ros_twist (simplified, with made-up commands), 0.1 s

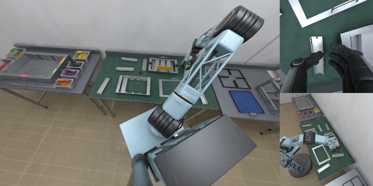R 473 -626 82, 0 1 -100, 80 59 0, 18, tips 0 -22 175, 30 19 178, 0 20 178, -30 19 178. Base. Camera 1 172 836, 46 -23 -86, -44 -90 0

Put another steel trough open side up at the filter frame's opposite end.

twist: {linear: {x: -0.012, y: -0.047, z: -0.038}, angular: {x: 0.03, y: 0.02, z: 0.09}}
gripper: {position: 0.018}
thumb: {thumb_x: 0.000, thumb_y: 0.000, thumb_z: 0.000}
index: {index_x: 0.000, index_y: 0.000, index_z: 0.000}
middle: {middle_x: 0.000, middle_y: 0.000, middle_z: 0.000}
ring: {ring_x: 0.000, ring_y: 0.000, ring_z: 0.000}
cmd_vel: {linear: {x: 0.000, y: 0.000}, angular: {z: 0.00}}
